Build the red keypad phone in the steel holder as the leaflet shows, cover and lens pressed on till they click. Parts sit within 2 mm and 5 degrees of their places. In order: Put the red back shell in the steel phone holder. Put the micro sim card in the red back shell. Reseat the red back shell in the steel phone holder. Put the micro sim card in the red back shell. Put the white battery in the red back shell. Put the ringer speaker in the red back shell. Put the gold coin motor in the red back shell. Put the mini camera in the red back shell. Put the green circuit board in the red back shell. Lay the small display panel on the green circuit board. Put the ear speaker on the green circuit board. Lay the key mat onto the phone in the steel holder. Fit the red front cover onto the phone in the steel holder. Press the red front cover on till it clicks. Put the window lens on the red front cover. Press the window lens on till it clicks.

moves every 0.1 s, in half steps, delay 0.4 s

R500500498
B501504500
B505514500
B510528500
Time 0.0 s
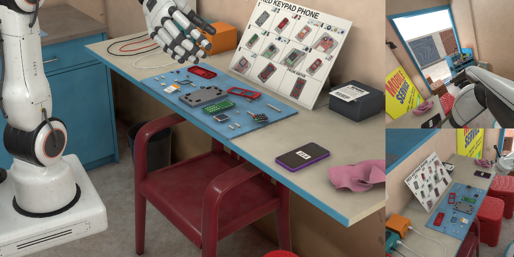C529 R508617569580557484486492401136t521485675i530648677m506649678r482650673l460647646e407572524

B514541500
B516549500
B518554500
B518554501
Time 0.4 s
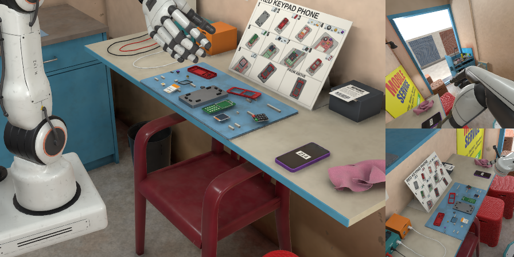C529 R508617575580557485487492401136t521485675i530648677m506649678r482650673l460647646e406572530

B517551501
B514545500
B511535500
B507521500
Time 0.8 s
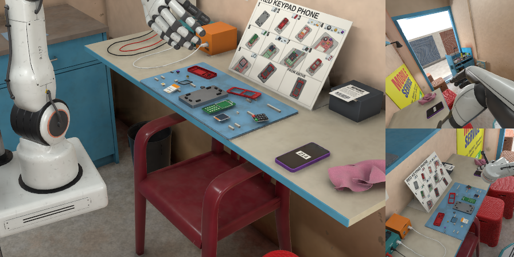C529 R504617600580557485487492401136t521485675i530648677m506649678r482650673l460647646e403572554

hold
hold
hold
R498498500
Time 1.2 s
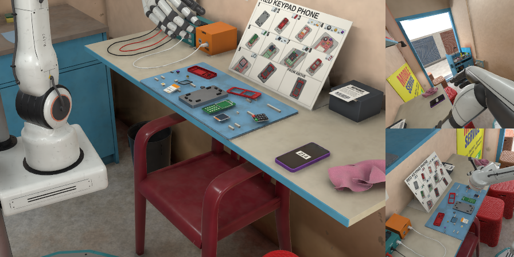C529 R502617616580557484486492401136t521484675i530648677m506649678r482650673l460647646e401572570

hold
hold
hold
hold
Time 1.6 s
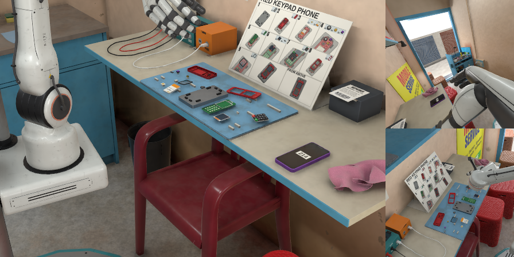C529 R502617616580557484487492401136t521484675i530648677m506649678r482650673l460647646e401572570

Ri498500500m500488500r500497501
Ri496500500m500457491r500465500l501486506
Ri493500499m501426462r501423476l505444506
Ri494500499m503433441r503420439l510414476
Rm506464443r503451432l509431438
Rm502490473r502486455l505470442
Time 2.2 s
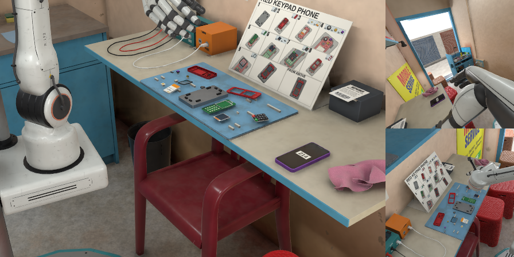C529 R502617616580557484487492401136t521485675i529649677m506640678r482646673l460646646e401572571

Rm500497490r501498484l500498470
Rm500499495r501500496l500503491
Rr500500497l500502495
Rr500500497l500501496
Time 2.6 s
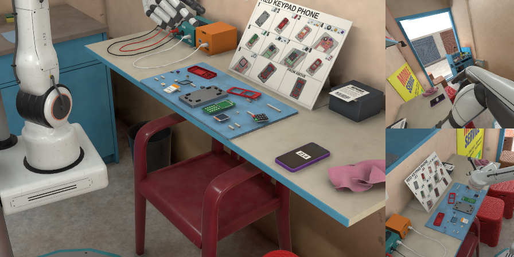C529 R502617616580557484486492401100t521484675i522648676m509563613r485557607l470553605e401572571

Rr500500497
Rr500500497l501499498
R499504504497496496500t500505501i500488502r500501498
R499514515492486489500t500510501i500482502
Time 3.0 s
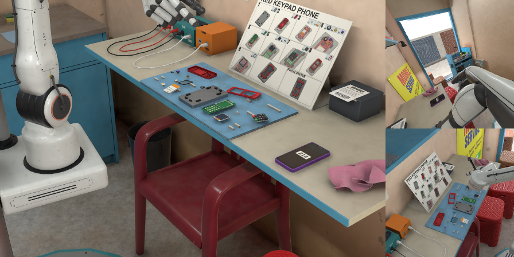C529 R502617616580557484487492401099t521484675i522648676m509562606r486556598l470556587e401572571

R499524525488480482500t500512501i500483501
R498528529486476478500t500513500i500487500
R498528531484476479500t500512500i500487500
R498530533484476479500t500512500i500487500
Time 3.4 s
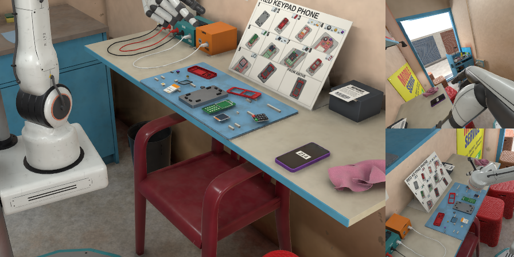C529 R502618617582555486489491401092t522488676i522640677m509562606r486557594l470555585e401572570

R501532535482476479500t500513500i500487494
R501532535480478481500t500512500i500488487
R501534536480478481500t500510499i501489481
R502534540478478482500t500509494i500496491
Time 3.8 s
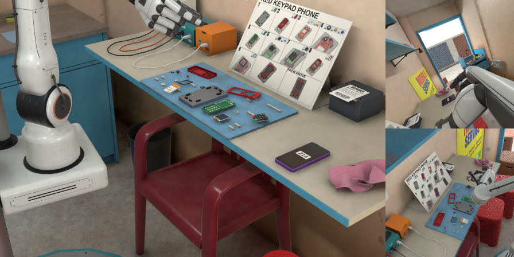C529 R502623625592540495504479402065t522504677i522620678m509562606r486557594l470555585e401572572

R502536540477478484500t500510486i501498493
R502538542475478487500t501509484
R502538542473480489500t500505489
R503540544470480492500t500503494i500499499
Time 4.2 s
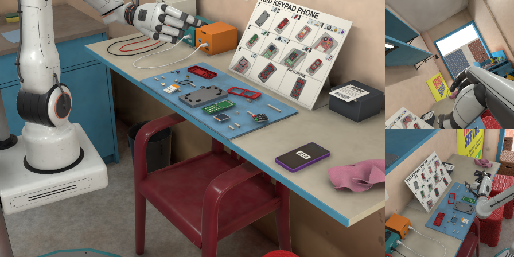C529 R503630634596526506516463409041t522519676i523603661m509562606r486557594l470555585e404573580

R505538544469480496500t499501501i500497499m500500498r500500498l500500499
R504536542469482500500t500499500i499500500m500501500r500500499l500500501
R504536540470482504500t501501497i500501500l500500501
R503534538469484508500m500500501
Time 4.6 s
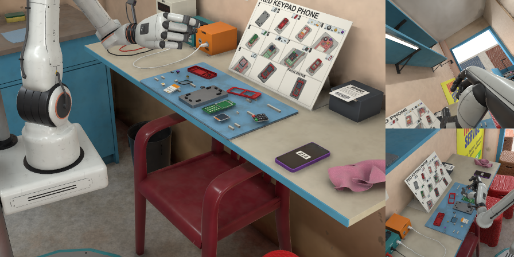C529 R503638645597518517525443422030t523530659i523602657m509562606r486557594l470555585e408576591

R503532536469484510500
R503530534470482514500t500500499
R502528532471482516500
R502526530471484516500
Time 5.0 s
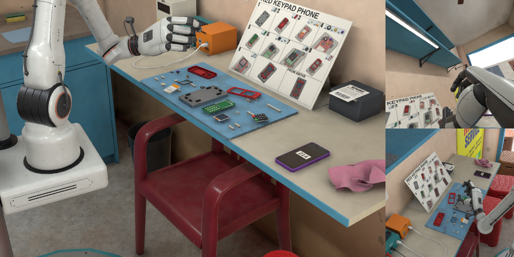C529 R504647655594524525534427441029t523531657i523601656m509562606r486557593l470555585e410578596

R503524528473484518500
R503524528475484519500
R503522528474482521500
R503520528474482521500
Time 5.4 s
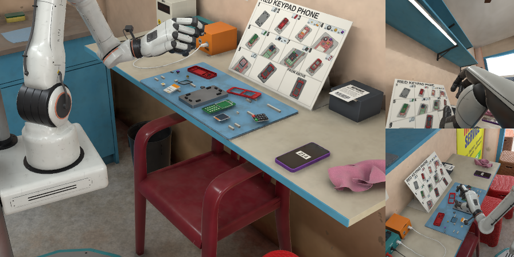C529 R504655664588539528547419465029t523532655i523602656m509562606r486557593l470555585e410577594

R505520524476482521500
R505520524478482523500
R503518524478482523500
R505518526478480525500
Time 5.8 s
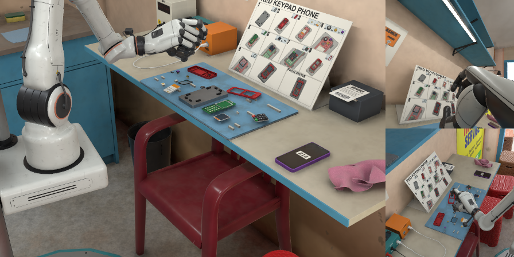C529 R505662671578556528561422489029t523532655i523602656m509562606r486557593l470555585e408575589

R505518526478480525500
R505516524480480524500
R505516524482480524500
R507516523483480526500
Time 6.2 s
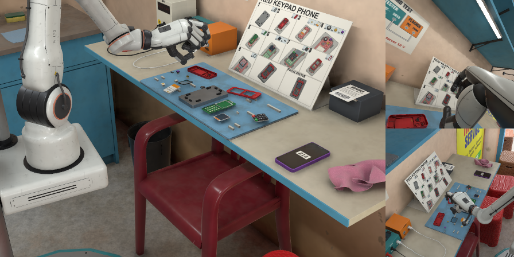C529 R505668677564573526573432512029t523532655i523602656m509562606r486557593l470555585e408574584

R507516523485480525500
R507512523486480523500
R506510519488482521500
R503508518491486518500
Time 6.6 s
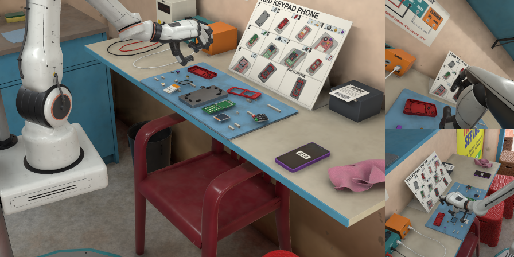C529 R505674683546586520580450532029t523532655i523602656m509562606r486557593l470555585e409574583

R505506513495488515500
R504506511494490513500
R504504509494490511500
R504504511496490511500
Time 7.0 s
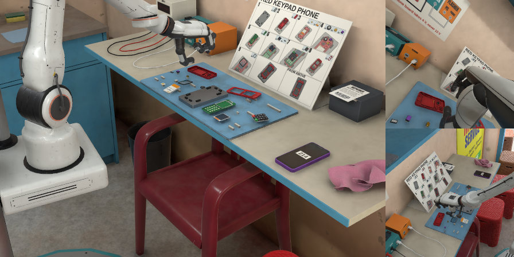C529 R506679687528595514582469549029t523532655i523602656m509562606r486557593l470555585e413575586

R506506509496490511500
R506508509494490513500
R504508509494490513500
R504510511495488515500
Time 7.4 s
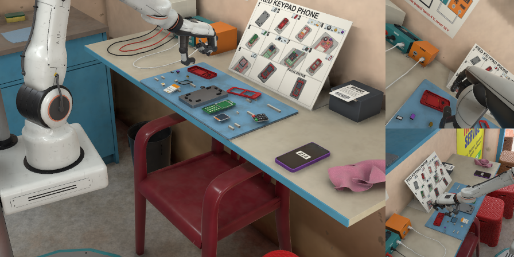C529 R506682690517598511580480556029t523532655i523602656m509562606r486557593l470555585e416577589

R506514511493486518500
R505512513495488515500
R502506508500494508500
hold
